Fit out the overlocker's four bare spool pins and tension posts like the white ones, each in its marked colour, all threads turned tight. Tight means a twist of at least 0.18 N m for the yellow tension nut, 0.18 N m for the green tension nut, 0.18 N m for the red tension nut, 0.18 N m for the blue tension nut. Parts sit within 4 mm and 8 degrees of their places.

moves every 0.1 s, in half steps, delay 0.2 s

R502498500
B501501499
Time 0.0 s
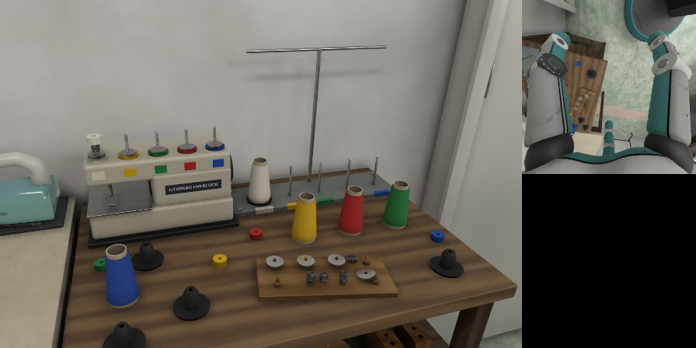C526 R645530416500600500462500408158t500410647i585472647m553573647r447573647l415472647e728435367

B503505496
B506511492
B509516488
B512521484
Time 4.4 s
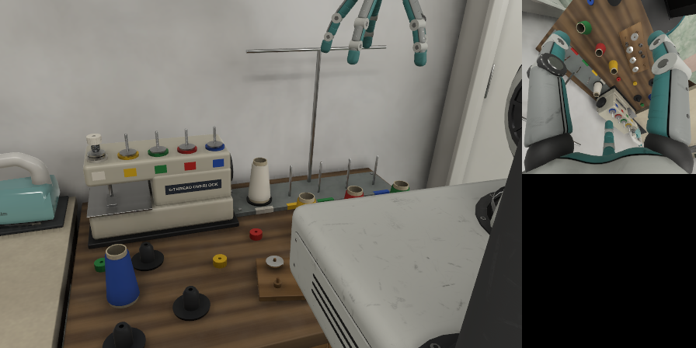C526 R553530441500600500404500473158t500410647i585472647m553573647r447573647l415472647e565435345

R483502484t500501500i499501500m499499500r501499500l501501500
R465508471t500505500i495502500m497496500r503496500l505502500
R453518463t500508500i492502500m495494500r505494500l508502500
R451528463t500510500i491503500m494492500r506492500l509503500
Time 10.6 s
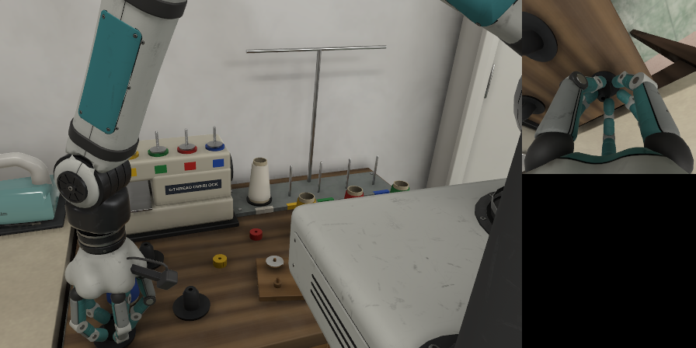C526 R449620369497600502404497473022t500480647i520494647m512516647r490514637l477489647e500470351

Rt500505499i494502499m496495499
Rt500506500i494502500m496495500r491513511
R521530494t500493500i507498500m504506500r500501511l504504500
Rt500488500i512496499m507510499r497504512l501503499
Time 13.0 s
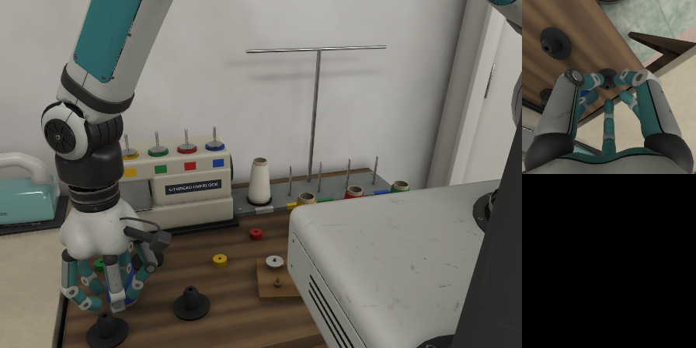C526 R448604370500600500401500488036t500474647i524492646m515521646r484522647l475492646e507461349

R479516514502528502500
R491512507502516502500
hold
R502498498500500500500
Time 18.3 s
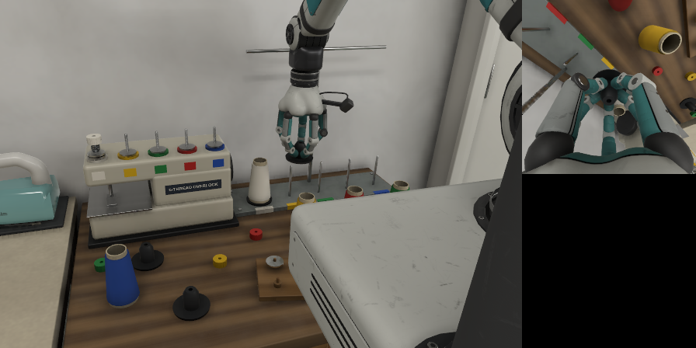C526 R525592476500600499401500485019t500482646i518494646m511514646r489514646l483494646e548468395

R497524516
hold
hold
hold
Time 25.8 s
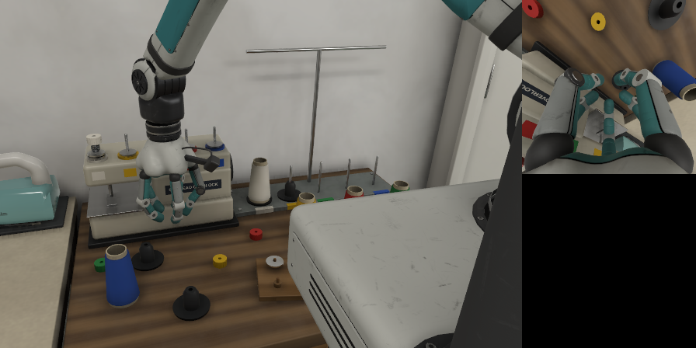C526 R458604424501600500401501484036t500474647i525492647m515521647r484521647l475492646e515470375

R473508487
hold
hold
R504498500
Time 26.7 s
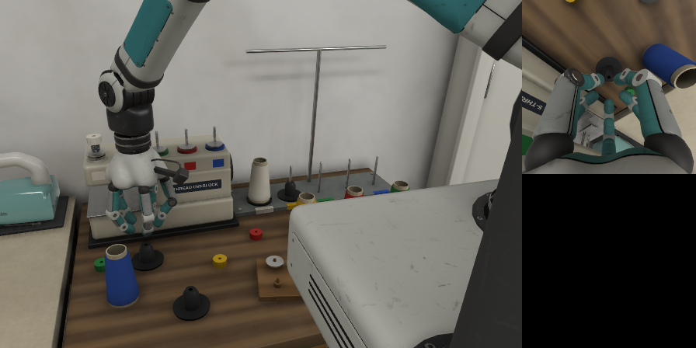C526 R448607420500600500401500484036t500474647i525492647m515521647r484521647l475492646e508476374

R502556500
R504552498
R504544498t500502500i498501500m499498500r501498500l501500500
R502526498t500505500i495502500m497495500r503496500l504501500
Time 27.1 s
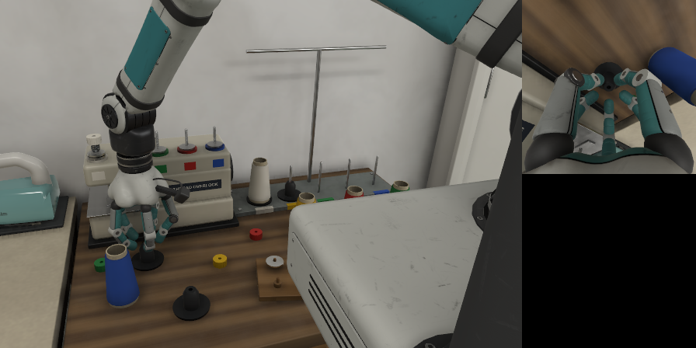C526 R448618420500600500401500484036t500474647i525492647m515521647r484521647l475492646e505483376

Rr503496500
R502500498t500505500i495501500m496495500r504495500l504501501
Rt500505500i495501499m496495499r504495499l504501500
Rt500505500i495501500m496495500r504495500l505501500
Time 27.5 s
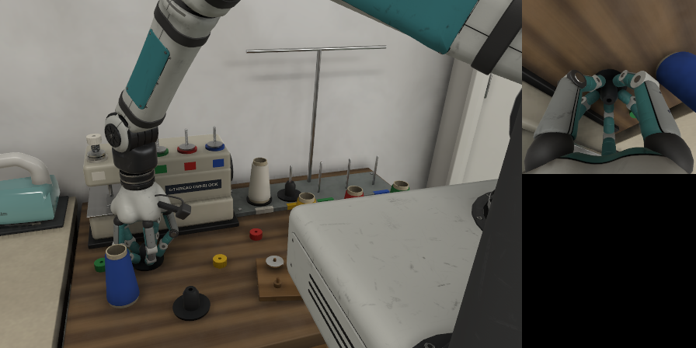C526 R448625420500600500401500484028t500478647i521493647m513517647r486518647l477493646e503487377

Rt500500499i499500500m499499500r501499500l505502500
R504494500t500502499i498501499m498498498r502498498l501501499
R508476501t500508496i490504495m493491494r507491494l509503495
R516454503t500514493i482506489m488484488r512484489l517505490
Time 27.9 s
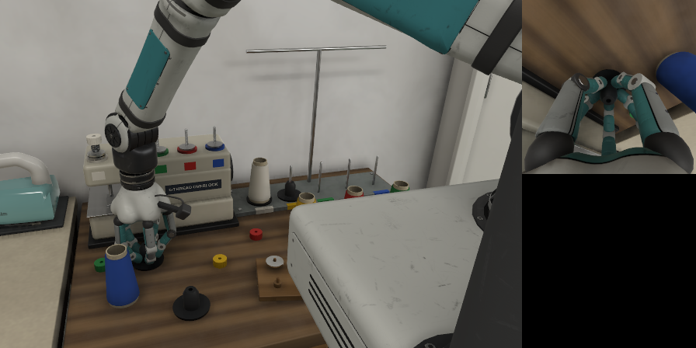C526 R448625420500600500401500484022t500481647i519494648m511515648r488516648l481494647e503487377

R543438512t500518490i477508485m485480484r515480485l522507486
R572436523t500517491m486480485l521506487
R592442531m486481486
R599452533t500516491i479507487
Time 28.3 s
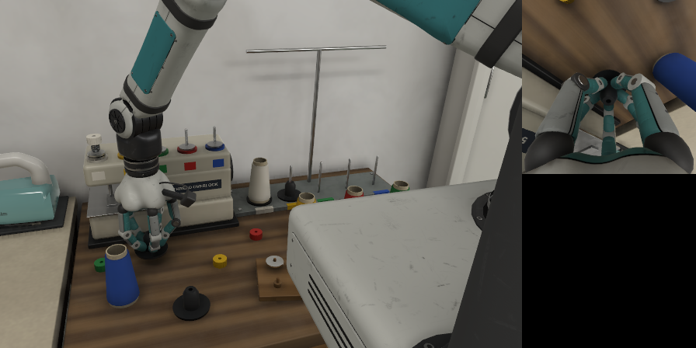C526 R452617422500600500401500484019t500482646i517494646m510514646r489515647l482495646e507480377

R601460534
R603464534
R605466534
R605468534
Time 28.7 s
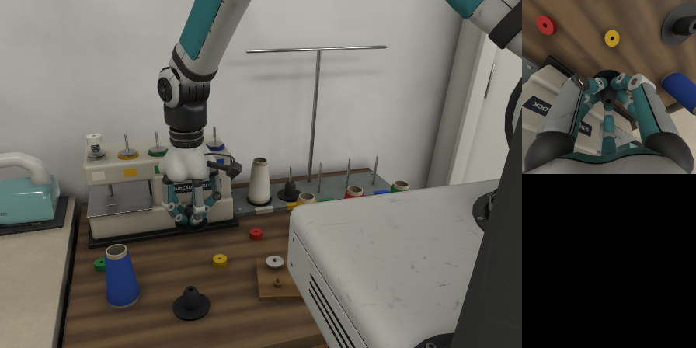C526 R472607429499600500401499484019t500482646i517494646m510514646r489514647l482495646e520468379

R605468534
R605468536
R605468536
R603468534
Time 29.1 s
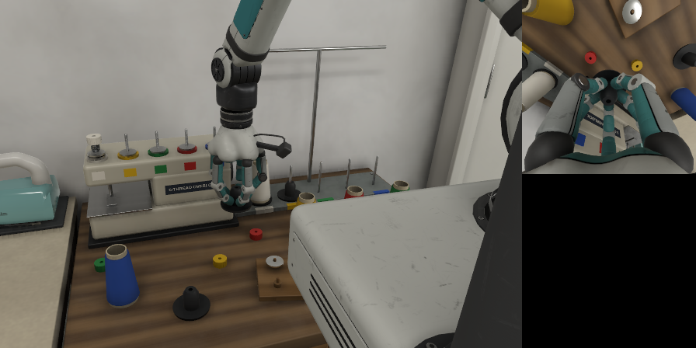C526 R494600436499600500401499484019t500482646i517494646m510514646r489514647l482495646e532461380

R603468534
R605468534
R605468538r516482486l521504487
R603468542
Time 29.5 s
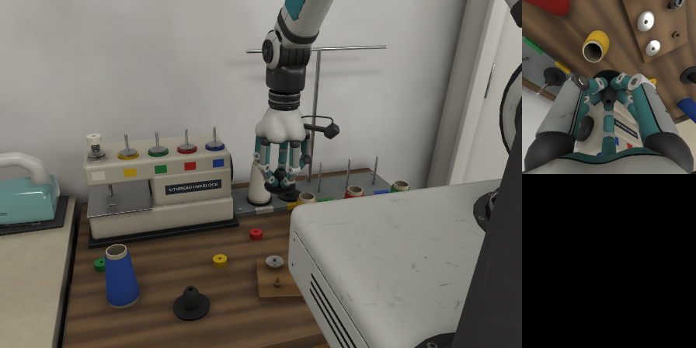C526 R516594444499600500401499484019t500482646i517494646m510514646r489514647l482495646e544456381

R596470551
R587470562
R567476579
R543480594
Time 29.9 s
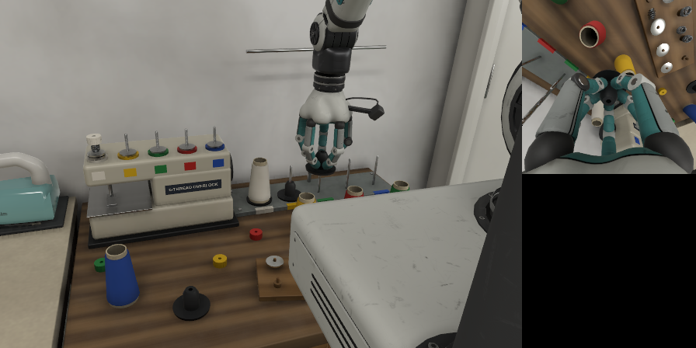C526 R537587454499600500401499484019t500482646i517494646m510514647r489515647l482495646e555454382

R510492603
R484506605
R473534592
R475556576
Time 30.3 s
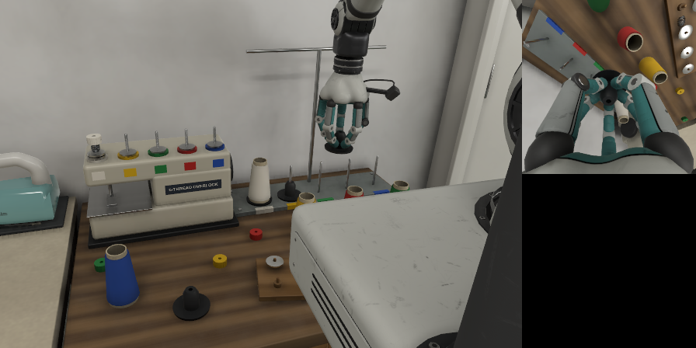C526 R547583473500600500401500484019t500482646i517494646m510514647r489515647l482495646e559461391

R486564547
R494556520
R500532502
R500510498
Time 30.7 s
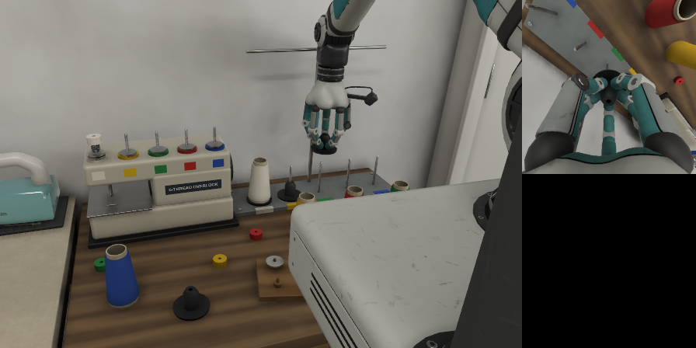C526 R542594490500600499401500484019t500482646i517494646m510514647r489515647l482495646e556478403

hold
hold
hold
R502504498
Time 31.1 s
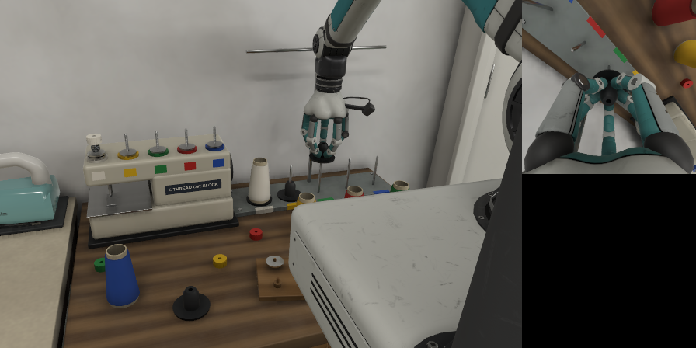C526 R542598490500600500401500484019t500482646i517494646m510514647r489515647l482495646e555481405

R502510498
R500512498
R500508498
R502506498
R502506498
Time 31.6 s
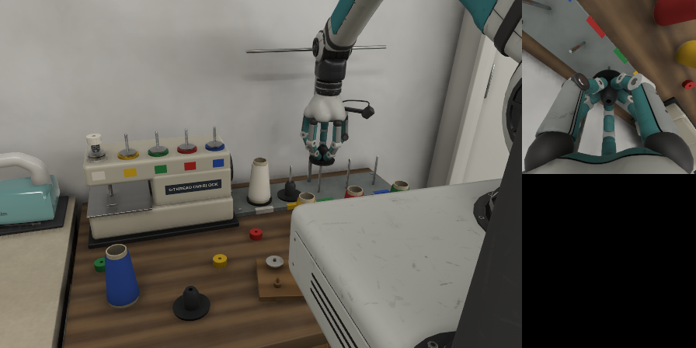C526 R542600490500600500401500484019t500482646i517494646m510514647r489515647l482495646e555482405

hold
Ri478506486m485482486r516483486l521503488
hold
hold
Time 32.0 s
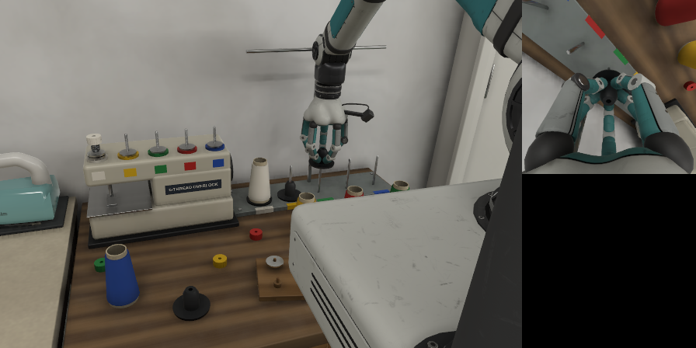C526 R542602490500600500401500484019t500482646i517494646m510514647r489515647l482495646e555483406

R502524498
R502550498
R502570498
R500570498
R500564498
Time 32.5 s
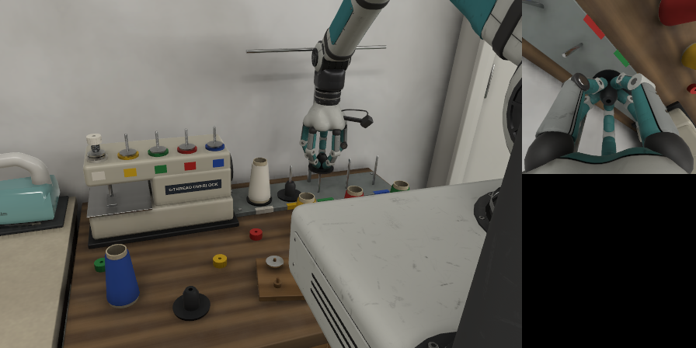C526 R542607490500600500401500484019t500482646i517494646m510514647r489515647l482494646e555486407

R502550498t500512493i483506490m489486490r513487490l516502491
R502526498t500504498i494502497m496495497r505495497l506501497
Rt500499500i501500500m500501500r500501500l499500500
hold
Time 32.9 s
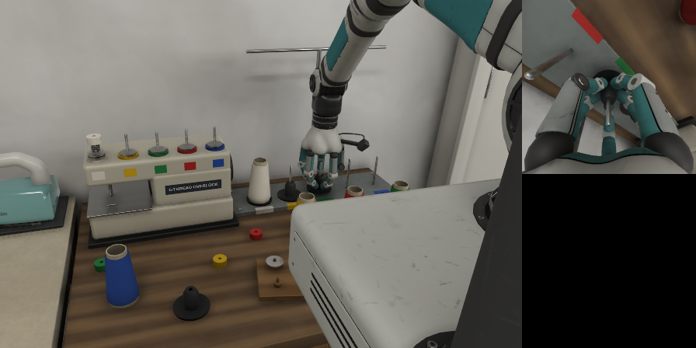C526 R541621490500600500401500484019t500482646i517494646m510514647r489515647l482494646e554495410

Rt500499500m500501500r500501500
Ri500500499l500499500
Rt500497499i502499499m501502499r499502499l498499499
Rt500493499i506498499m505506499r496505499l494497499
Rt500494500i507498500m505507499r496506499l493497500
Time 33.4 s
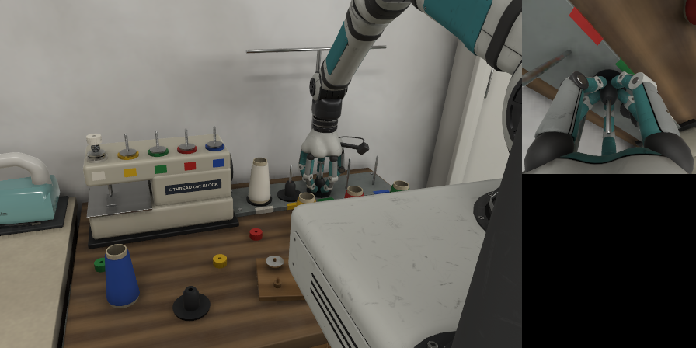C526 R542622490500600500401500484024t500480647i519494646m511516647r488516647l480494646e554496411

R502480498i504499501m503504500r497504500l496498501
R502450498l499500501
R500418500
R500398498
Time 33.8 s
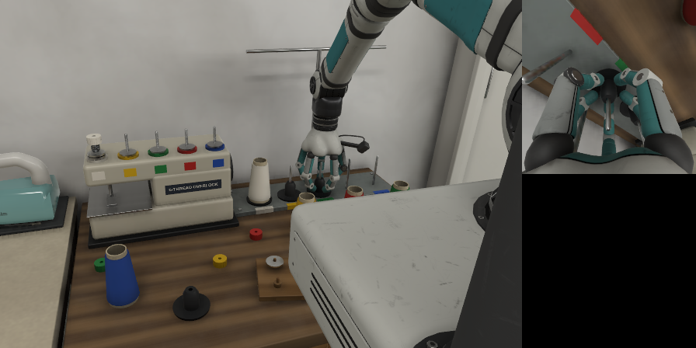C526 R542619490500600500401500484037t500474646i525492646m516521646r484521646l474491646e554495410

R488408479
R465440444
R448470417
R440486408
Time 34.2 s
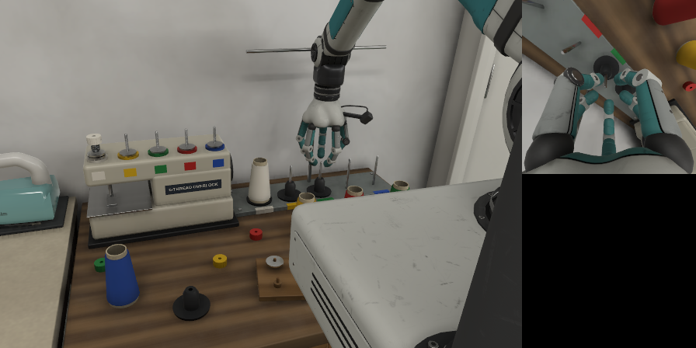C526 R540601487500600500401500484037t500473647i525492647m516521646r484522646l475492647e555482405

R438494408
R438498408
R441500406
R441500406
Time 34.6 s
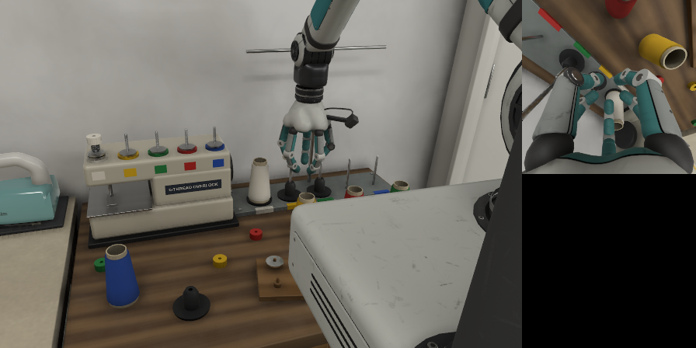C526 R527599468500600501401500484037t500473647i525492647m516521646r484522646l475492647e549469396

R441500406
R441500406
R441500406
R440498408
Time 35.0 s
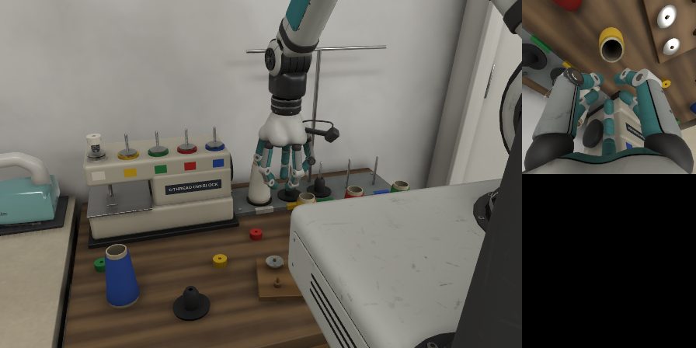C526 R513599448500600500401500484037t500473647i525492647m516521646r484522646l475492647e542461386

R442500408
R442500408
R441500406
R441498406
